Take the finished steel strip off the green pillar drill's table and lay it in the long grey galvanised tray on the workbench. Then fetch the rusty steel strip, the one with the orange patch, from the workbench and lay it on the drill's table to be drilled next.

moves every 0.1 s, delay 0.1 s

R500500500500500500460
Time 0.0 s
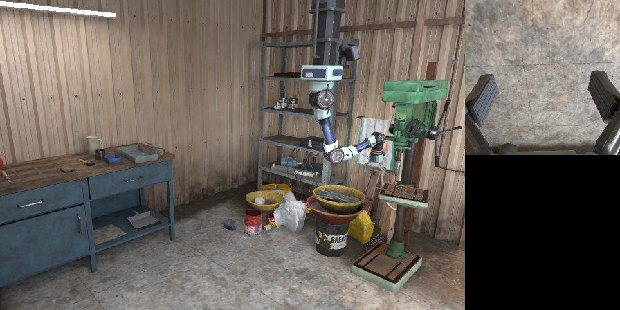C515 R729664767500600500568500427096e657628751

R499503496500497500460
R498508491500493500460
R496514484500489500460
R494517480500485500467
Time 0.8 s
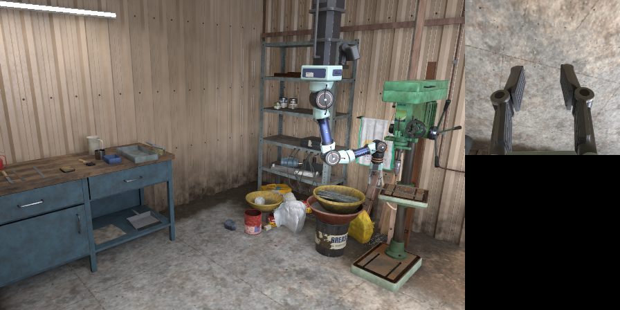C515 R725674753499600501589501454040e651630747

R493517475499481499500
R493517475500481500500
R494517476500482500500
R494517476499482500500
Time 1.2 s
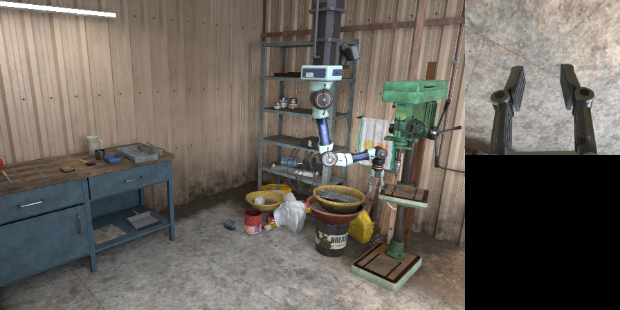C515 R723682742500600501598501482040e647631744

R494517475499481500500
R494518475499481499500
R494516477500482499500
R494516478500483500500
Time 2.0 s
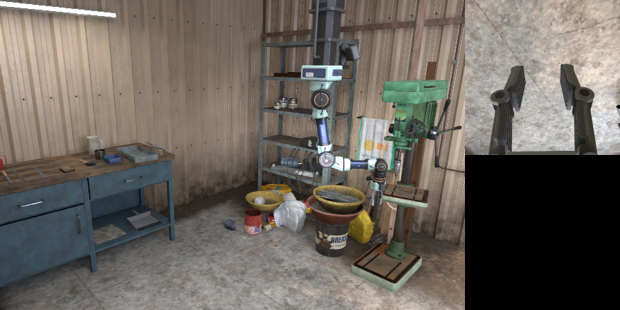C515 R718695724499600500596500529040e644632742

hold
hold
B501499501
B504495508
R500500500 B511487520
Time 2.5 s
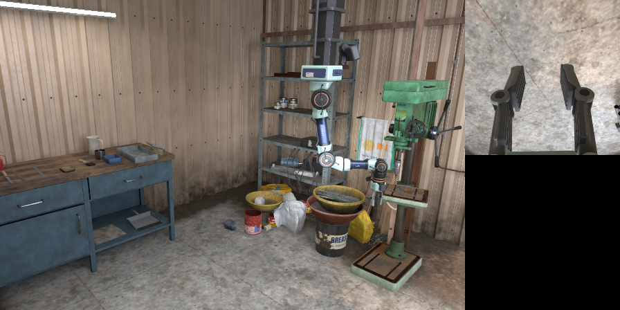C515 R718695724500600500596500530040e644632742

B519477534
B526469547
B532463557
B537458565
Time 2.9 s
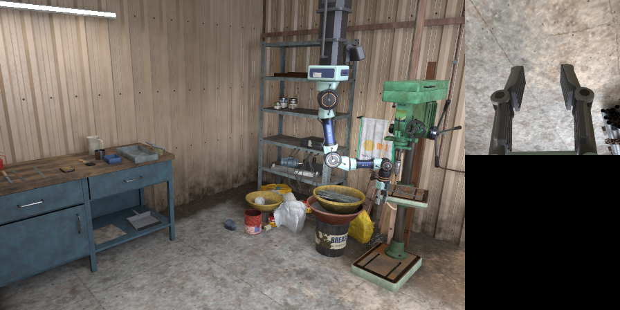C515 R731695731500600499592500538040e656632742

B539455569
B542453573
B542454572
R499500501501500500500 B540455571
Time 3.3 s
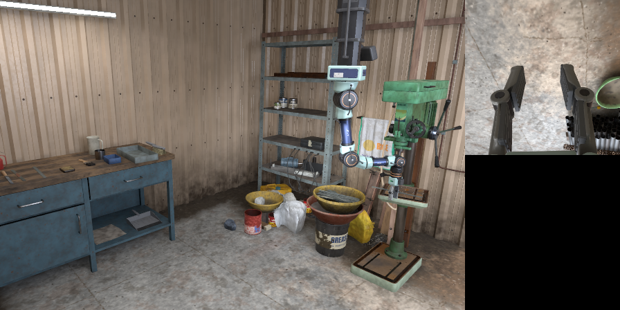C515 R758695751500600499582500557040e682632745

B537458566
B532463557
B528469549
B521476537
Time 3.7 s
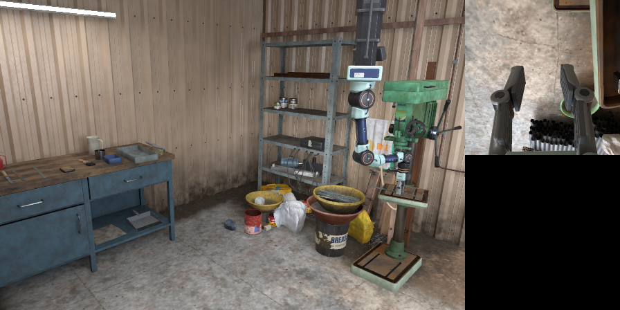C515 R779695775500600500569500572040e706632754

R498501500 B513484525
B506493511
hold
hold
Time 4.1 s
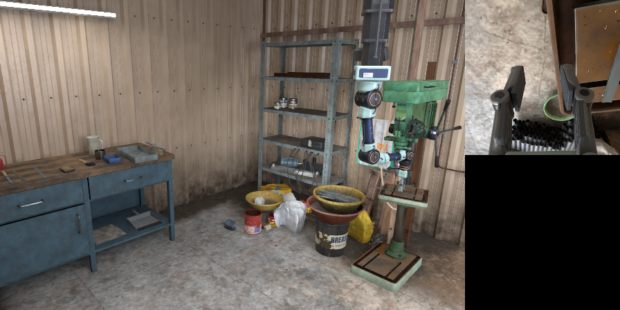C515 R786695787500600500563500578040e715632760

hold
hold
hold
R507507508
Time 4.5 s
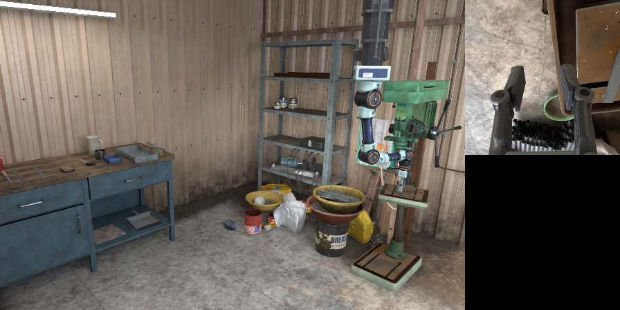C515 R786695786500600500563500578040e714632759

R515515518
R522519527
R525521531
R527519534
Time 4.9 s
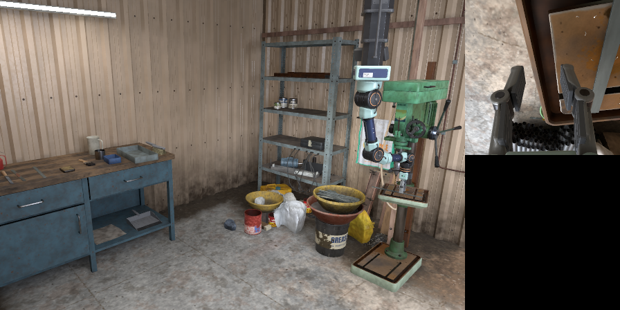C515 R793702795499600500563501578040e722630764

R529515535
R525509530
R518505522
R509502512
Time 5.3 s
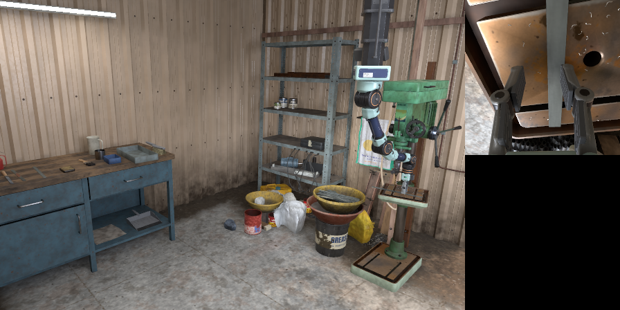C515 R804708809499600500563501578040e740622775

hold
R500500500
hold
hold
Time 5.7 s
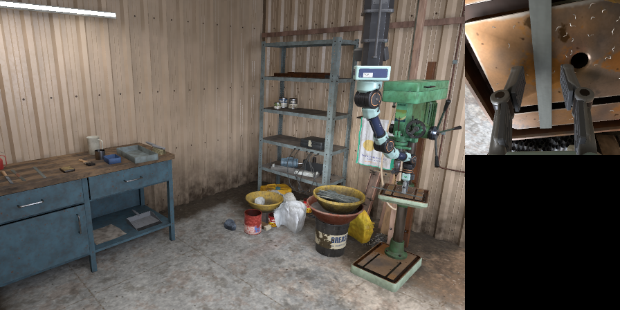C515 R805708810500600500563500578040e744619777

R500504500500499500500
R500507500
R500507500
R500505500500499499500
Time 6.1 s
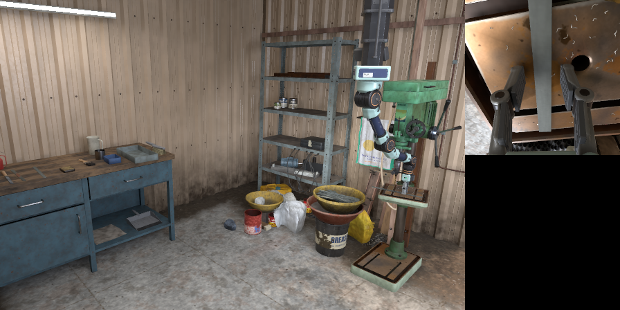C515 R805710811500600500562500578040e745618778

R500503500
hold
R500502499500500500460
hold
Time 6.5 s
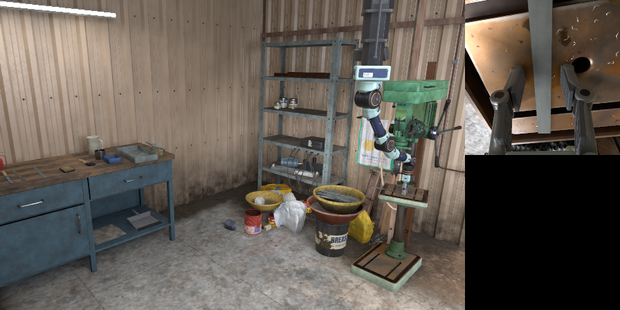C515 R805711811500600500562500579040e745618778

hold
hold
hold
hold
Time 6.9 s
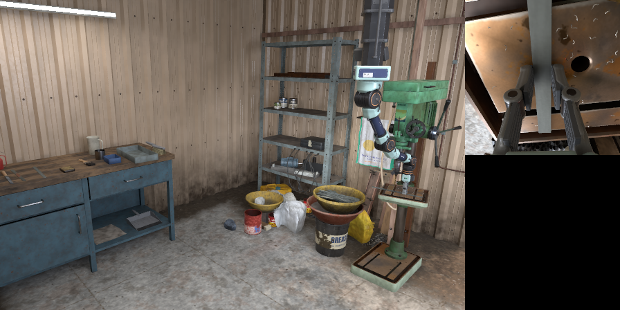C515 R805711811500600500562500579020e745618778

hold
hold
R499496499
R498490498
R492490491
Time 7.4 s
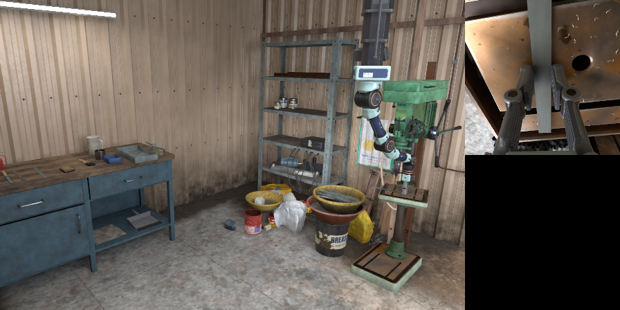C515 R805709810500600500562500579020e745618778

R483493481500501500500
R471494473500502500500
R463491474500503500500
R459485489500506501500
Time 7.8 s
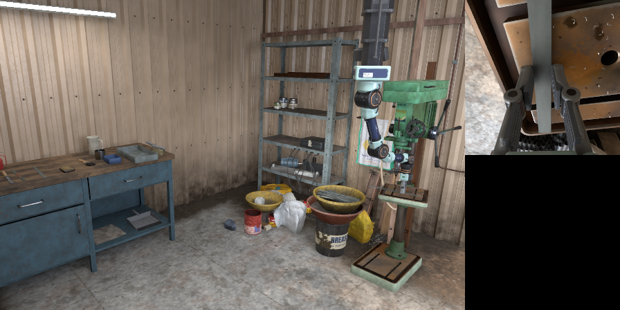C515 R796706802501600500563499578019e732626770

R458481508500509501500
R461478526500511501500
R464479534500512501500
R467478538500512501500
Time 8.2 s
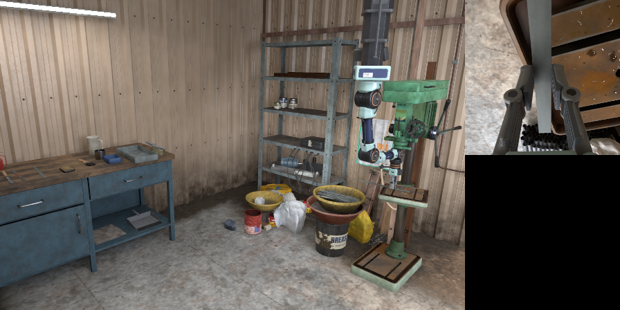C515 R778697807502600500574499568019e716631764

R467478538501511501500
R467478538501511502500
R466478538501512502500
R466477539501512501500
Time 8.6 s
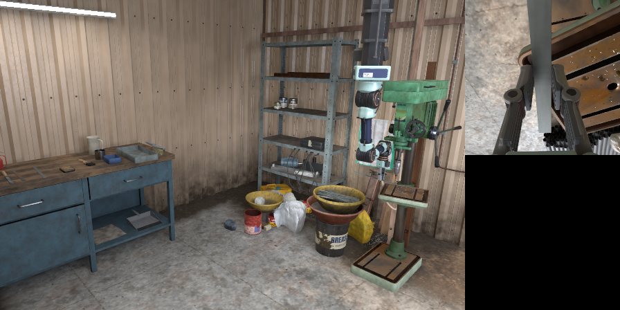C515 R764687823501600499584499554019e712631766

R466478538500511501500
R466477539500511501500
R466477540501512501500
R466478539501512501500
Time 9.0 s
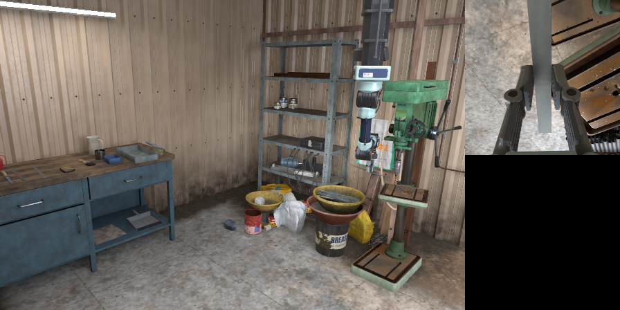C515 R749678840502600499592499538019e712630772

R466477539501512501500
R466477539501512501500
R466477539501511501500
R466476539501511501500
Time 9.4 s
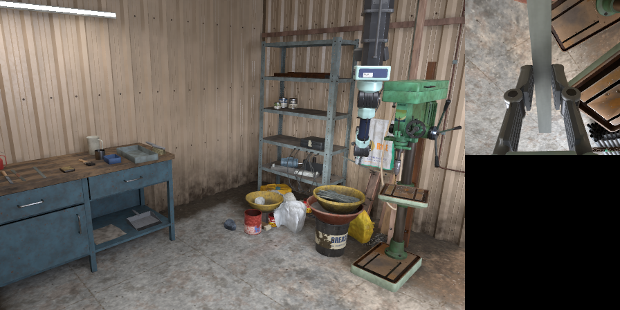C515 R734668856501600499598499521019e711627783

R466476539501512501500
R467478537500511501500
R471481533500509501500
R479485524501507501500
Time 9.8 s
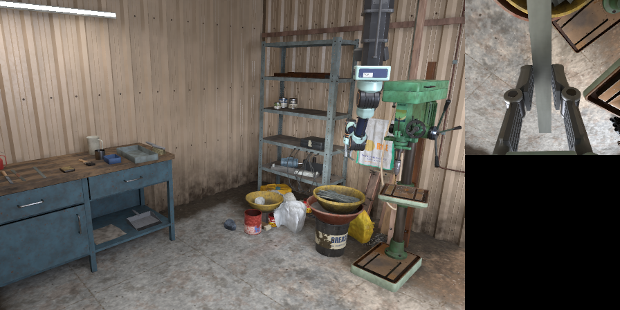C515 R719659872501600499600499504019e709621798

R486490516501505501500
R493495507
R498498503501501500500
hold
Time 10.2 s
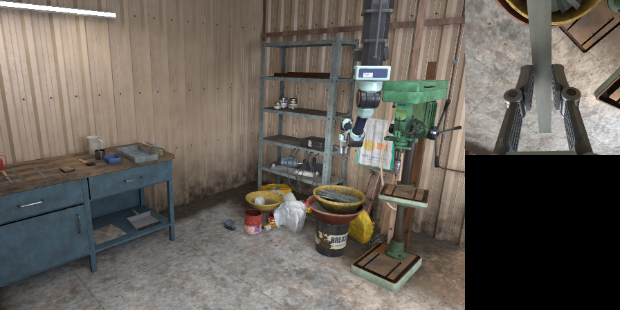C515 R714655878500600499600500498019e707617805

hold
hold
B501502500
B502505501
B503509503
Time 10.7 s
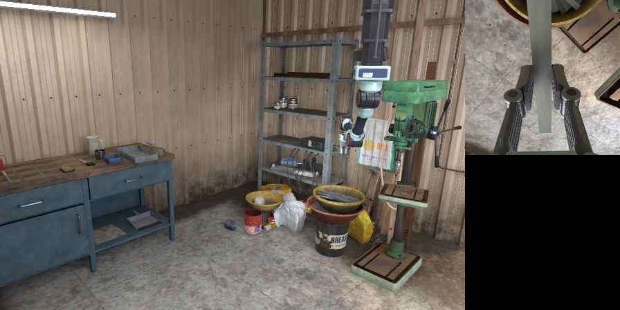C515 R714655878500600500600500497019e706617805

B504513505
B506516505
B507519506
B508523508
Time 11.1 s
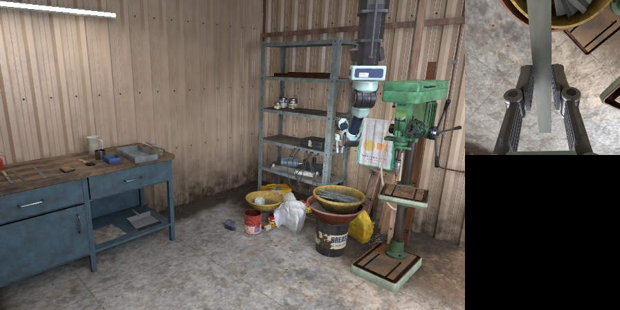C515 R707655882500600500600500499019e701617808

B510526509
B511529510
B512532510
B513536512
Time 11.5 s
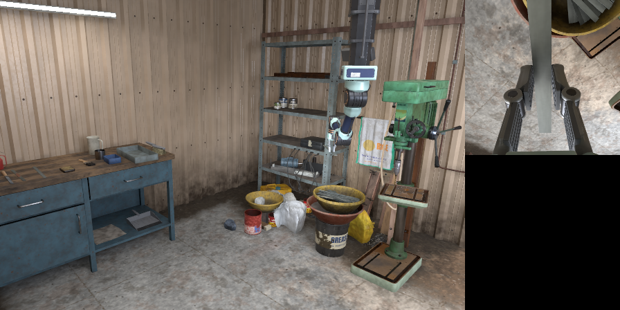C515 R692655889500600500600500501019e690617815

B514539513
B515542514
B516544515
B517547516
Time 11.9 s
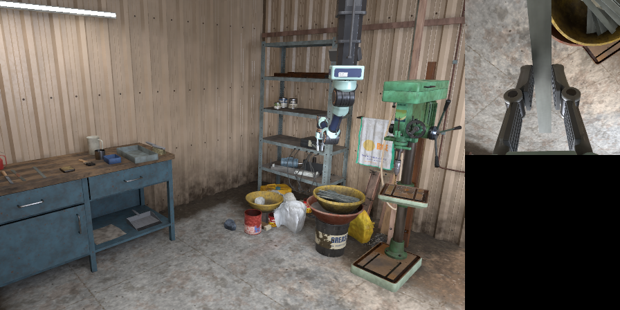C515 R671655899500600500600500505019e672617824

B518550516
B519554517
B520555518
B521557519
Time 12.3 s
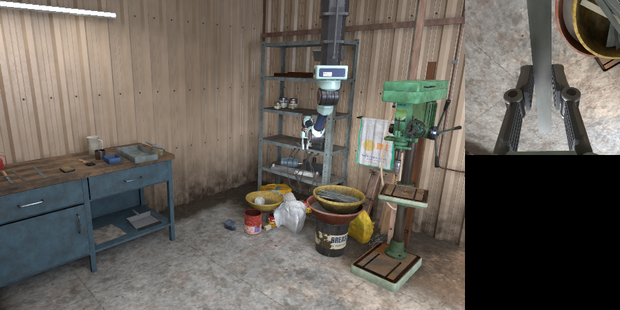C515 R644655910500600500599500511019e649617835

B522560520
B522561521
B522563521
B523565521
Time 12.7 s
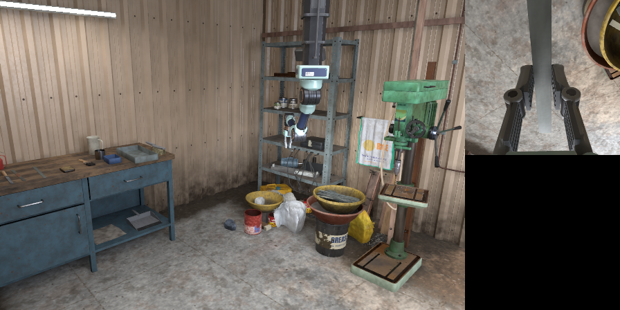C515 R610655921500600500599500517019e621617846

B523566522
B524568523
B524567522
B525569522
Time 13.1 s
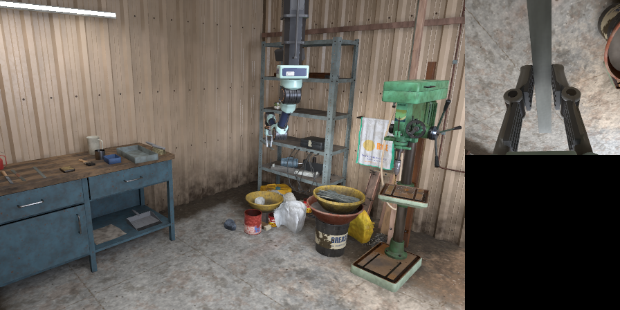C515 R573655931500600500597500523019e589617857

B525571523
B525571524
B524569523
B525571524
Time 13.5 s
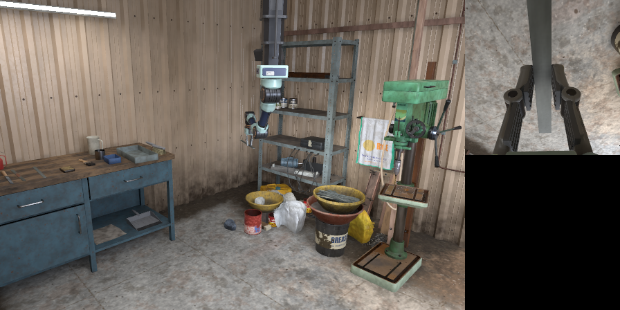C515 R533655938501600500595500530019e554617866

B525572524
B525572524
B525571523
B525570523
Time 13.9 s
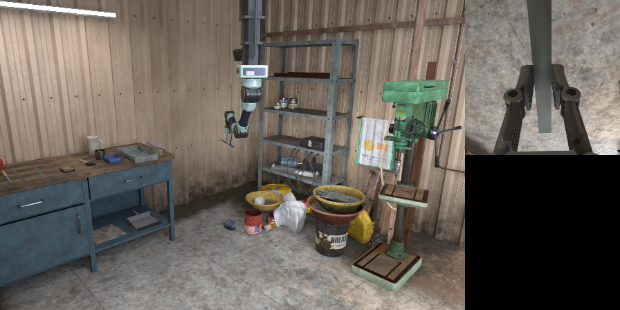C515 R492655943501600500593500537019e518617872

B524567523
B524567523
B524566522
B524567521
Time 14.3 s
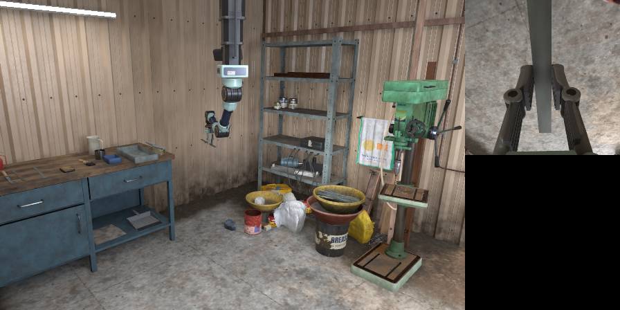C515 R452655945501600500590500544019e483617876

B522564521
B522562521
B522561520
B521558519
